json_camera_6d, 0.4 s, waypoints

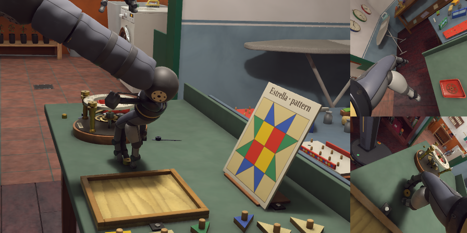R -107 97 1137, -4 96 28, -56 -26 79, 31, tips 15 24 124, 24 70 125, 6 70 126, -10 40 66, -22 39 60. L -181 -344 1589, -5 96 28, -83 12 -55, 96, tips 15 12 123, 21 -106 124, 4 -106 125, -13 -107 122, -28 -104 102. Base. Camera 1230, 5 -96 -28
{"right": {"position": [-0.107, 0.097, 1.137], "rotation": [-0.827, 0.127, -0.547, -0.560, -0.255, 0.788], "gripper": 0.031, "thumb": [0.015, 0.024, 0.124], "index": [0.024, 0.070, 0.125], "middle": [0.006, 0.070, 0.126], "ring": [-0.010, 0.040, 0.066], "little": [-0.022, 0.039, 0.060]}, "left": {"position": [-0.181, -0.344, 1.589], "rotation": [0.562, 0.258, -0.786, -0.825, 0.115, -0.553], "gripper": 0.096, "thumb": [0.015, 0.012, 0.123], "index": [0.021, -0.106, 0.124], "middle": [0.004, -0.106, 0.125], "ring": [-0.013, -0.107, 0.122], "little": [-0.028, -0.104, 0.102]}, "base": [0.000, 0.000, 0.000]}

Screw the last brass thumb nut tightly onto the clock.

{"right": {"position": [-0.108, 0.097, 1.137], "rotation": [-0.828, 0.128, -0.547, -0.560, -0.255, 0.788], "gripper": 0.022, "thumb": [0.015, 0.029, 0.124], "index": [0.024, 0.065, 0.125], "middle": [0.006, 0.064, 0.126], "ring": [-0.010, 0.040, 0.066], "little": [-0.021, 0.039, 0.059]}, "left": {"position": [-0.181, -0.345, 1.589], "rotation": [0.563, 0.257, -0.786, -0.825, 0.116, -0.553], "gripper": 0.096, "thumb": [0.015, 0.012, 0.123], "index": [0.021, -0.106, 0.124], "middle": [0.004, -0.106, 0.125], "ring": [-0.013, -0.107, 0.122], "little": [-0.028, -0.104, 0.102]}, "base": [0.000, 0.000, 0.000]}
